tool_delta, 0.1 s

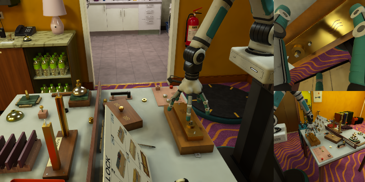R 234 542 862, 0 100 -1, 99 0 11, 158, tips 0 -90 147, 86 -28 147, 53 73 147, -53 72 147, -86 -28 146. Base. Camera 662, 0 47 88, 100 1 0

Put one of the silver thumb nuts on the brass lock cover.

R506499496500500501499t500508500i496501500m498497500r502498499l504502500 B500500500
